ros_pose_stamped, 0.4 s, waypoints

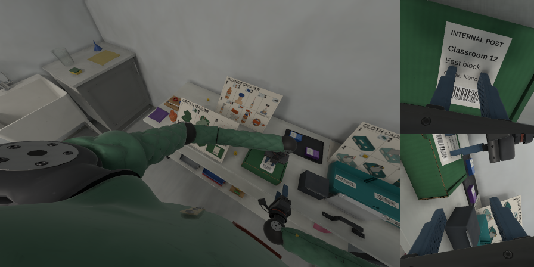R 461 -278 140, 95 -15 -26, 26 -4 97, 60. L 627 -215 88, 1 0 -100, -17 -99 0, 30. Base. Camera 127 22 895, 54 24 -81, 40 -92 -1
right_pose: {position: {x: 0.4606, y: -0.2778, z: 0.1396}, orientation: {x: 0.605, y: 0.515, z: 0.394, w: 0.462}}
right_gripper: {position: 0.0600}
left_pose: {position: {x: 0.6275, y: -0.2149, z: 0.0880}, orientation: {x: -0.996, y: 0.084, z: -0.003, w: 0.002}}
left_gripper: {position: 0.0301}
base: {forward: 0.0000, left: 0.0000, turn_left: 0.000}

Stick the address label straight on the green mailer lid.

right_pose: {position: {x: 0.4626, y: -0.2782, z: 0.1394}, orientation: {x: 0.605, y: 0.514, z: 0.394, w: 0.463}}
left_pose: {position: {x: 0.6287, y: -0.2142, z: 0.0817}, orientation: {x: -0.997, y: 0.083, z: -0.001, w: 0.002}}
base: {forward: -0.0001, left: 0.0000, turn_left: -0.001}
